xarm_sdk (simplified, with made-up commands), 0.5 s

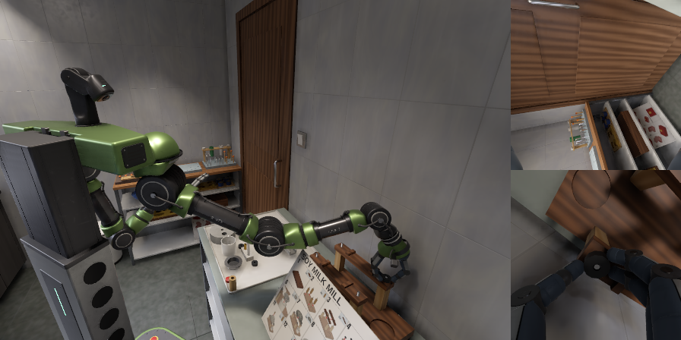R 379 -892 173, 0 0 -100, -10 99 0, 25, tips 0 -21 145, 12 20 147, -12 21 147. L 598 58 191, 90 -28 -33, -30 14 -94, 126, tips 0 103 127, 12 -102 129, -12 -102 129. Base. Camera -381 -786 805, 83 43 -36, 46 -89 -1
right.set_servo_cartesian([378.9, -892.0, 172.9, -179.8, -0.1, -174.1])
right.set_gripper_position(167)
right.move_thumb(0.0, -21.4, 145.3)
right.move_index(11.5, 20.4, 146.6)
right.move_middle(-11.5, 20.5, 146.7)
left.set_servo_cartesian([597.9, 57.8, 191.5, -109.2, 2.2, -108.3])
left.set_gripper_position(850)
left.move_thumb(0.0, 102.8, 126.9)
left.move_index(11.5, -102.1, 128.8)
left.move_middle(-11.5, -102.1, 128.8)
base.move(0.0, 0.0, 0.0)

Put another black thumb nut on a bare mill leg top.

right.set_servo_cartesian([377.7, -891.8, 171.4, -180.0, 0.3, -218.3])
right.set_gripper_position(29)
right.move_thumb(0.0, -10.2, 141.5)
right.move_index(11.5, 10.9, 144.0)
right.move_middle(-11.5, 9.9, 143.3)
left.set_servo_cartesian([597.9, 57.9, 191.4, -109.2, 2.1, -108.2])
left.move_thumb(0.0, 102.8, 127.1)
left.move_index(11.5, -102.4, 128.6)
left.move_middle(-11.5, -102.4, 128.6)
base.move(-0.1, -0.1, 0.0)
